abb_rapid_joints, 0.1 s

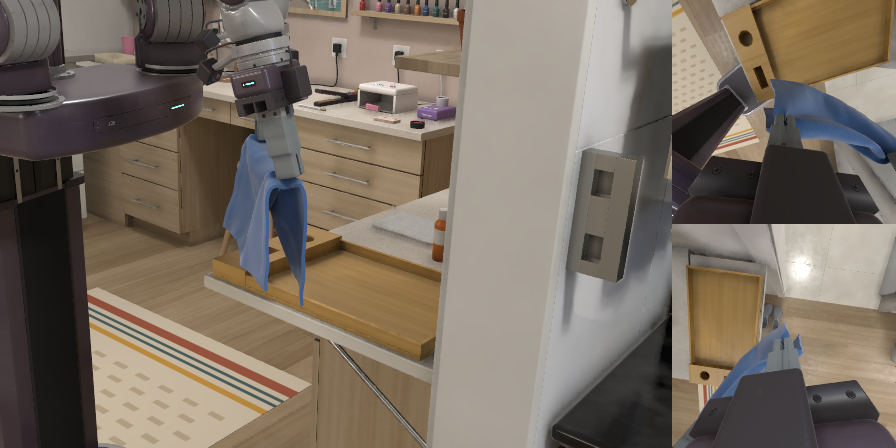R joints 1 20 15 105 2 24 -4, 495 -198 1073, 27 1 -96, 3 -100 0, 3. L joints -36 20 14 102 -2 42 83, 376 -35 1075, 2 2 -100, 71 -71 0, 3. Torso joints 791. Base. Camera 896 -1008 1311, -36 87 -32, 92 40 4
T_ROB_R: MoveAbsJ [1.4,19.5,15.3,105.4,1.6,23.8,-4.4], vmax, fine, tool0;
T_ROB_R: g_MoveTo 3.2;
T_ROB_L: MoveAbsJ [-36.3,20.3,14.5,102.4,-2.4,42.2,83.0], vmax, fine, tool0;
T_ROB_L: g_MoveTo 2.8;
Set_torso [791.2];
Set_base [0.0,0.0,0.0];

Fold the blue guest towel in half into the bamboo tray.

T_ROB_R: MoveAbsJ [1.4,24.7,13.8,98.7,6.8,27.3,-17.5], vmax, fine, tool0;
T_ROB_R: g_MoveTo 1.2;
T_ROB_L: MoveAbsJ [-36.5,22.5,14.0,99.8,-0.7,43.3,90.6], vmax, fine, tool0;
T_ROB_L: g_MoveTo 0.4;
Set_base [0.0,-0.2,0.0];
